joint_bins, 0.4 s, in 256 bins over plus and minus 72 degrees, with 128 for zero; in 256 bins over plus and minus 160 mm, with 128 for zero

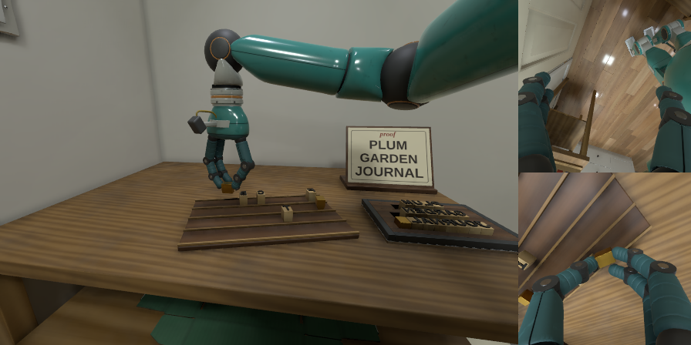R joints 65 68 -35 97 78 -100 28, 511 -332 59, 1 0 -100, 99 17 1, 14, tips 0 -16 145, 12 17 147, -12 12 145. L joints -42 95 105 140 -47 109 -64, 194 339 275, 1 0 -100, -50 -87 -1, 126, tips 0 75 145, 12 -74 147, -12 -74 147. Torso joints 435. Base. Head -46 16. Camera 169 -67 199, 67 -69 -27, -72 -70 0

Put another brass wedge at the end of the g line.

104 154 143 147 147 138 87 0 128 128 128 128 128 128 128 128 128 128 128 128 128 128 128 128 255 128 128 128 128 128 128 128 128 128 128 128 128 128 128 128
